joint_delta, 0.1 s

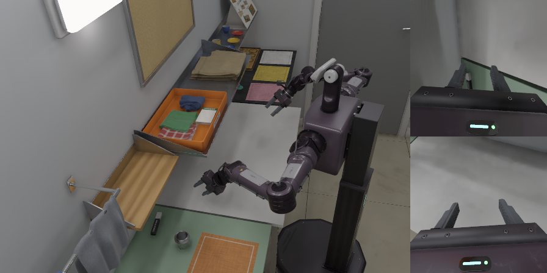R joints 100 101 -90 137 -50 10 87, 431 -233 195, 53 52 -67, 71 -70 1, 79. L joints 54 100 -69 128 -33 -30 24, 493 409 107, 73 14 -67, -66 -10 -74, 47. Torso joints 651. Base. Camera -274 1375 1324, 48 -65 -59, -84 -54 -8

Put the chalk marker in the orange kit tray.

L485476492438516513480500 B500500500
